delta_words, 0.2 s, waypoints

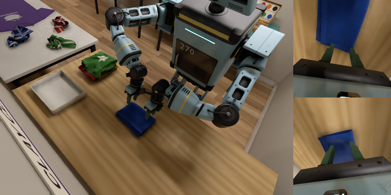R -17 766 585, -14 98 -15, 66 21 72, 46. L 94 764 485, -15 98 -15, 67 21 71, 46. Base. Camera 844, 8 78 62, 100 -10 0

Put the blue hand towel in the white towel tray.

R right 15 down 17 away 17 tipleft 1 L right 15 down 17 away 17 tipaway 0 B500500500
